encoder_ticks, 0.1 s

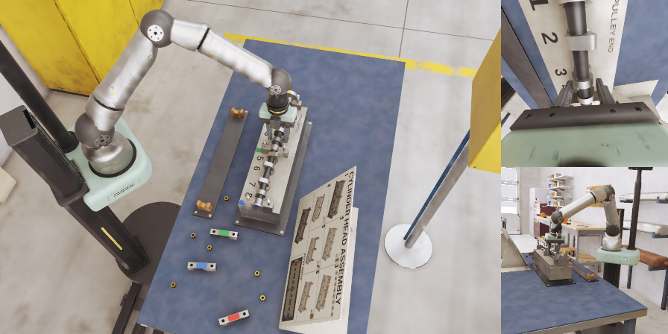R joints -1 44 -42 90 20 57 97, 523 -290 135, -12 -16 -98, 65 -76 4, 44. Torso joints 575. Base. Camera 64 -971 1347, 23 46 -86, 83 -55 -7
2033,2552,1569,3069,2272,2699,3148,44,575,0,0,2048

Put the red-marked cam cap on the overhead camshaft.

2028,2538,1561,3064,2264,2717,3150,44,575,0,0,2048
